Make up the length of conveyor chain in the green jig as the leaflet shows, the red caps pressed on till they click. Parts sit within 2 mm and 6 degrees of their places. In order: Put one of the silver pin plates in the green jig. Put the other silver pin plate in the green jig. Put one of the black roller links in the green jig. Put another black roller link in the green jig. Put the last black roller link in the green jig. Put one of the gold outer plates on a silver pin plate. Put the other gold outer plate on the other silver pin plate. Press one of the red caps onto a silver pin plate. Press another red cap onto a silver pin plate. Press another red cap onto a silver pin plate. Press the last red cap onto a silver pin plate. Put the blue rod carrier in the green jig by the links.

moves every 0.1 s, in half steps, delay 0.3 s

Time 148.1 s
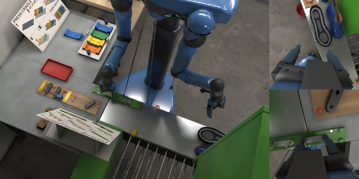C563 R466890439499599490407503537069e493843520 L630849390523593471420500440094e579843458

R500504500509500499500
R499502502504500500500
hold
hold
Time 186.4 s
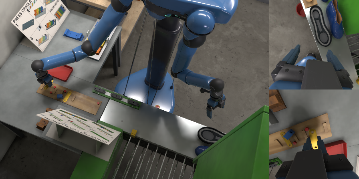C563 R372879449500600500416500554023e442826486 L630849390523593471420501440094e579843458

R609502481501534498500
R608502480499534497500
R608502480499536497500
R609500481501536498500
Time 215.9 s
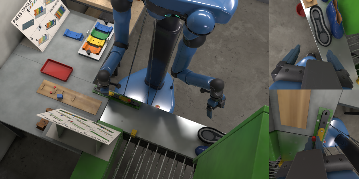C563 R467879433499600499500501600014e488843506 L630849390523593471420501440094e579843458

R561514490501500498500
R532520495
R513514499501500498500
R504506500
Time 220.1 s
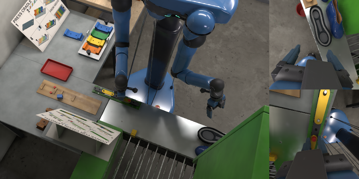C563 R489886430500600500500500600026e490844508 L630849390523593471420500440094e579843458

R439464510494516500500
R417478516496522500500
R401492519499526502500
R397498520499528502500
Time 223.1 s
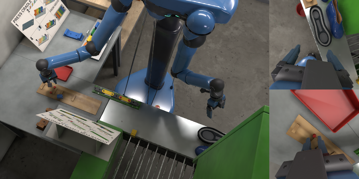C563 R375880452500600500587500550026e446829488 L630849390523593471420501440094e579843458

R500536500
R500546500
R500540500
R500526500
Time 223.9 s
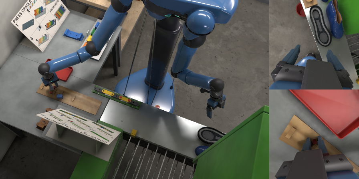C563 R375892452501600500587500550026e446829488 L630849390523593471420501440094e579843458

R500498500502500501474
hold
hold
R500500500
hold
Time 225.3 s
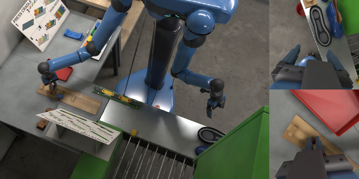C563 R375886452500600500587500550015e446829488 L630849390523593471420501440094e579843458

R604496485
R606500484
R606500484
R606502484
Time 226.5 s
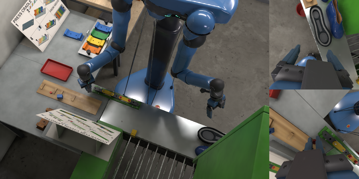C563 R437879442499600500587501550015e483843502 L630849390523593471420501440094e579843458

R602504484
R593508485
R565516490
R534520495501500496500
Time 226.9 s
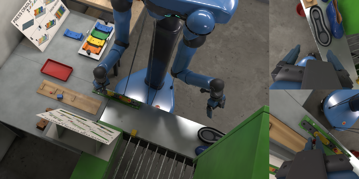C563 R461879439499600500587501550015e489844509 L630849390523593471420501440094e579843458

R514514497
hold
hold
hold
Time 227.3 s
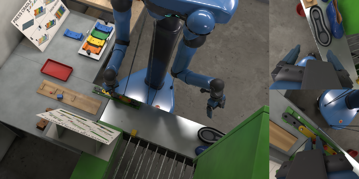C563 R473882437500600500587500550015e490844512 L630849390523593471420500440094e579843458

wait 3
R499504502
R499508504
R499510504
R501512503
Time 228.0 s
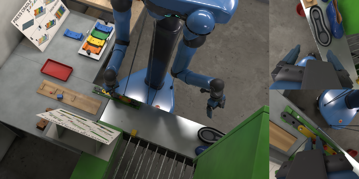C563 R473882437500600500587500550015e490844512 L630849390523593471420500440094e579843458

R502512501
R500512500
R500512500
R500516500
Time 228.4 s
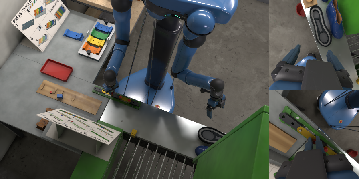C563 R473884437500600500587500550015e490844513 L630849390523593471420500440094e579843458

R499516502
hold
R499506502
R499500502
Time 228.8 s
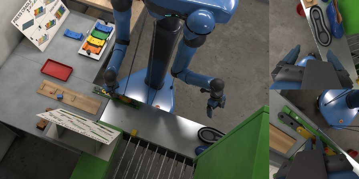C563 R473886437500600499587500550015e490843513 L630849390523593471420500440094e579843458

R499498502
R499494502
hold
hold
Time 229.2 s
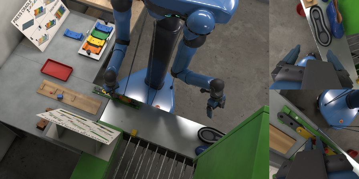C563 R473886437500600500587500550015e490844513 L630849390523593471420500440094e579844458

hold
R500498500
R500500500500502500511
hold
hold
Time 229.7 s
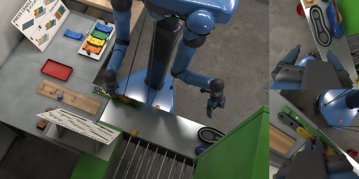C563 R473886437500600500587500550015e490844513 L630849390523593471420501440094e579844458

hold
hold
hold
hold
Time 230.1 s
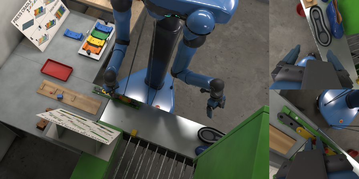C563 R473886437500600500587500549022e490844513 L630849390523593471420500440094e579843458

hold
R500484500
R496468500499498502500
R470462502497494503500
R440464501495488502500
R414476502496484500500
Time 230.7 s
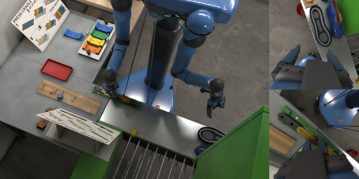C563 R473884437500600500587500549026e490844513 L630849390523593471420500440094e579843458

R399492503499480502500
R396500504501480503500
R394500504503480503500
R394500506504480501500
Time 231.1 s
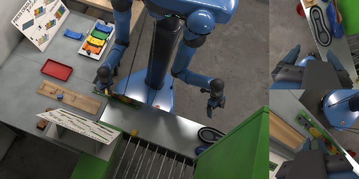C563 R461877437499600496583503556026e489844510 L630849390523593471420500440094e579843458

R395500506504480500500
R396498504504480500500
R394498504503478499500
R394500504502478501500
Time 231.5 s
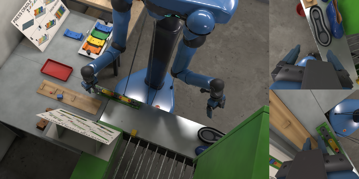C563 R437877438499600498573502569026e483843501 L630849390523593471420500440094e579843458

R394500504501480503500
R394500504499480502500
R394500504499480502500
R394500504499480502500
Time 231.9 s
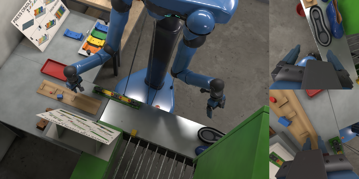C563 R414877439501600500561500579026e470839492 L630849390523593471420500440094e579843458

R394498504500480500500
R399502503502480501500
R408506502501482503500
R434512501499488502500
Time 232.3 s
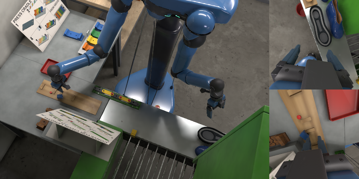C563 R390877440500600500548500588026e454833486 L630849390523593471420500440094e579843458

R464518500499492502500
R487514500
hold
hold
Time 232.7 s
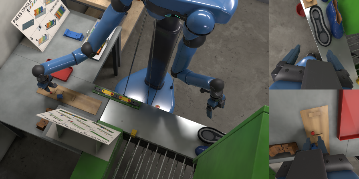C563 R371879441501600500536499593026e439822481 L630849390523593471420500440094e579843458

hold
R498500499
hold
hold
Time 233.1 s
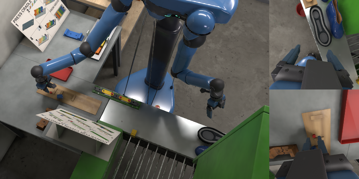C563 R369881441500600500534500594026e438821481 L630849390523593471420500440094e579843458

hold
R501510498
R501522498
R501536498
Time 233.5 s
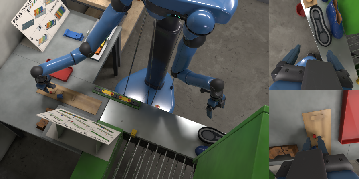C563 R369881441500600500534500594026e438821481 L630849390523593471420501440094e579843458

R500544500
R500538500
R500526500
hold
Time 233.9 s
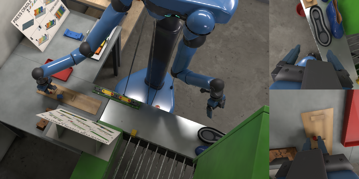C563 R369887441500600500534500594026e438821480 L630849390523593471420500440094e579843458

R502502501
hold
hold
R499500502498500499474
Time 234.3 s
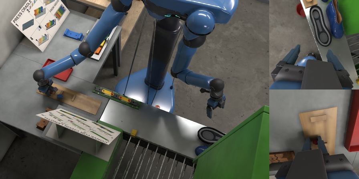C563 R369892440500600500534500594026e437820480 L630849390523593471420500440094e579843458

hold
R500500500
hold
hold
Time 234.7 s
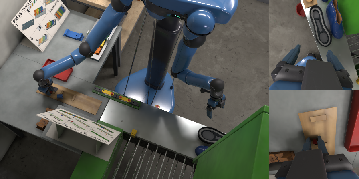C563 R369892441500600499534501594026e437820480 L630849390523593471420501440094e579843458

hold
hold
hold
R500482500
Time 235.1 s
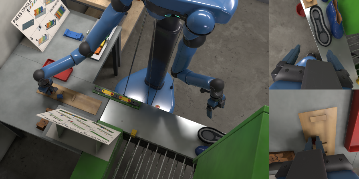C563 R369892441500600499534501594014e437820480 L630849390523593471420500440094e579843458

R502462501
R515446501
R534440500
R566458501
R594482500
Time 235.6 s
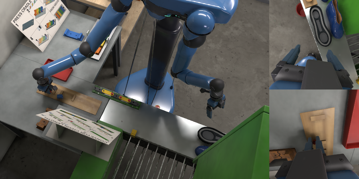C563 R369886441500600499534501594015e438821481 L630849390523593471420501440094e579843458

R606496501
R608500501
R610502502
R608502501
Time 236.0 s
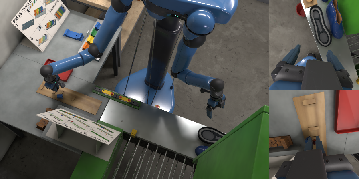C563 R385879441499600499534501594015e449830484 L630849390523593471420501440094e579843458

R609502500
R611502500
R611500500
R610500502
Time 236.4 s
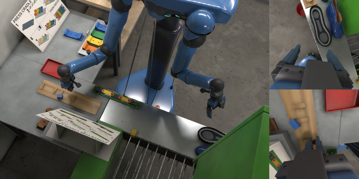C563 R409879441499600499534501594015e467838491 L630849390523593471420501440094e579843458

R608502501
R606502501498500499500
R604504500
R596508499501500498500
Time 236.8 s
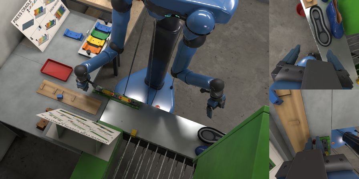C563 R434879442499600499534501594015e481843500 L630849390523593471420501440094e579843458

R568516500
R538520501
R515514499501500498500
R504506500
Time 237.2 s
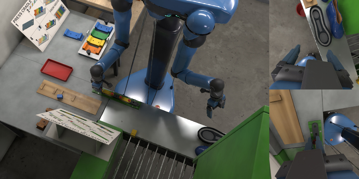C563 R455880442499600499534501594015e489844510 L630849390523593471420500440094e579843458

hold
hold
hold
hold
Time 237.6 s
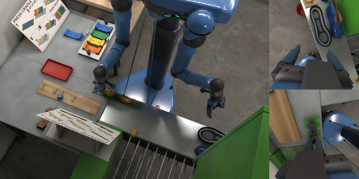C563 R458882442500600500534500594015e491844512 L630849390523593471420501440094e579843458

hold
R497504501
R497508501
R499510502
R499510502
R500510500
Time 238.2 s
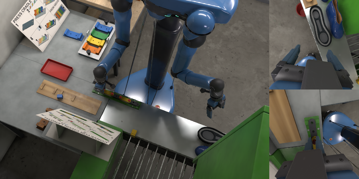C563 R458883442500600500534500594015e491844512 L630849390523593471420500440094e579843458

R500512500
R500512500
R500514500
R500514500
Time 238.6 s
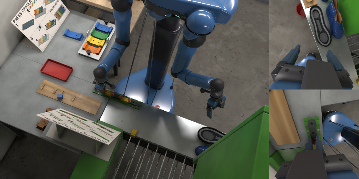C563 R458885442500600500534500594015e491844513 L630849390523593471420500440094e579843458

hold
R500506500
R500500500
R500496500
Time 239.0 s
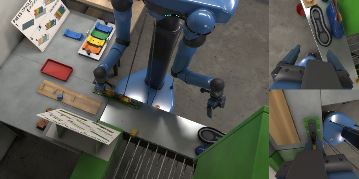C563 R458886442500600499534501594015e491843513 L630849390523593471420500440094e579843458

R500494500
R500494500
hold
hold
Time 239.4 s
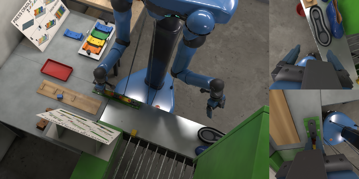C563 R458886442500600500534500594015e491844513 L630849390523593471420501440094e579844458

hold
R500500500
R500502500500500500511
hold
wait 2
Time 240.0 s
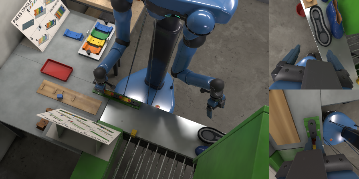C563 R458886442500600500534500594015e491844513 L630849390523593471420501440094e579843458

hold
hold
hold
hold
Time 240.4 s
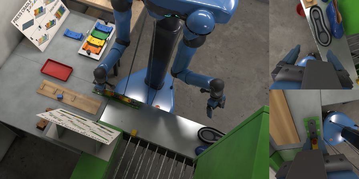C563 R458886442500600500534500594026e491844513 L630849390523593471420500440094e579843458

R500484500
R496470500500502500519
R476464495497512501500
R454464492495522502500
R440476491496530500500
R431490490498532499500
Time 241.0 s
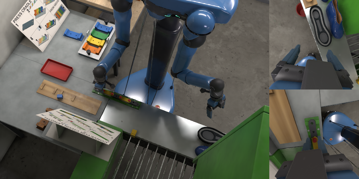C563 R457881442500600499536501593026e491844512 L630849390523593471420500440094e579843458

R429496491500534500500
R429498491502534501500
R429500489503534499500
R431500490503534499500
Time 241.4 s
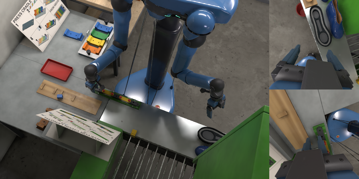C563 R443877440499600497556503583029e487843506 L630849390523593471420500440094e579843458

R431498492503534499500
R431498492503534499500
R431500490502534501500
R431500490499534502500
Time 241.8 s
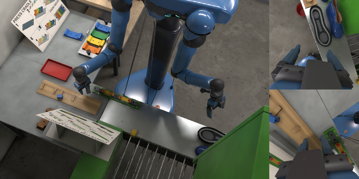C563 R427877437500600499576501565045e478842497 L630849390523593471420500440094e579843458

R429498491499534502500
R429498491500534500500
R429498489500534500500
R429500489499534502500
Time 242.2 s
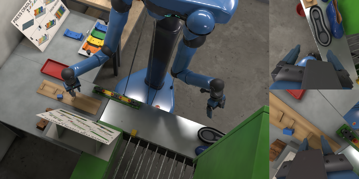C563 R412877435500600500591500542045e469839490 L630849390523593471420500440094e579843458

R431502490499532502500
R437506492499530502500
R455510494499522502500
R478514496500510500500
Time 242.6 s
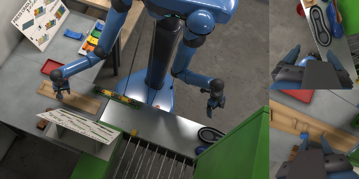C563 R396877433500600500599500517045e457833484 L630849390523593471420500440094e579843458

R490512498500504500500
R494506500
R498500499499502502500
R500500500
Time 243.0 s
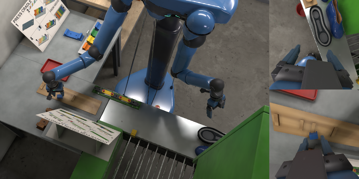C563 R387880431501600500600499503045e450829480 L630849390523593471420500440094e579843458

hold
hold
R500516500
R502534501
R504538501
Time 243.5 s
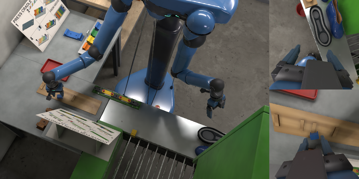C563 R387881431500600500600500502045e450828480 L630849390523593471420500440094e579843458

R502534501
R500520500
hold
hold
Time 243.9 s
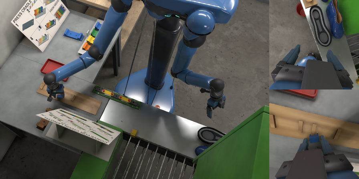C563 R387886432500600500600500502045e450829480 L630849390523593471420500440094e579843458

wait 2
R500500500500500500460
R500500500500500500460
R500498500500500500460
hold
R500500500500500500462
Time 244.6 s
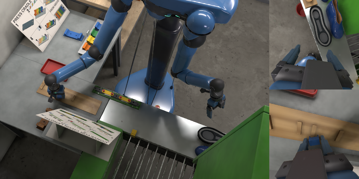C563 R387889431500600500600500502045e450829480 L630849390523593471420500440094e579843458

hold
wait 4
R500484500
R502464501
R519446501500494500500
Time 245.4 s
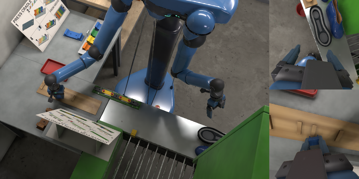C563 R387889431500600500600500502032e450829480 L630849390523593471420500440094e579843458

R540440502500486500500
R568458501498476499500
R591480502498468499500
R602494501499464502500
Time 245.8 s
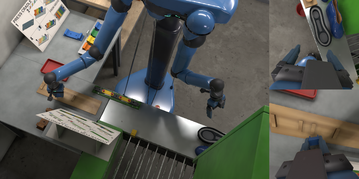C563 R388882431500600500600501504032e452830481 L630849390523593471420501440094e579843458

R602500501497464501500
R602502501498464499500
R602502501498464499500
R604502502499464502500
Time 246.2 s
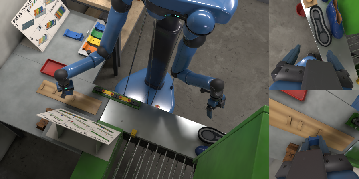C563 R407876432498600498597502526032e464836486 L630849390523593471420501440094e579843458

R601500503499464502500
R602500501497464501500
R602500501497464501500
R602500501497464501500
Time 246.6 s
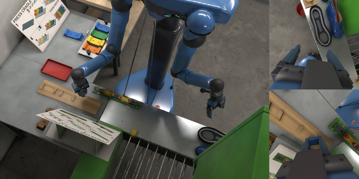C563 R429876432498600496586504551032e477841495 L630849390523593471420501440094e579843458

R602502501497464501500
R602502501499464504500
R600502501499464504500
R596506501499466502500
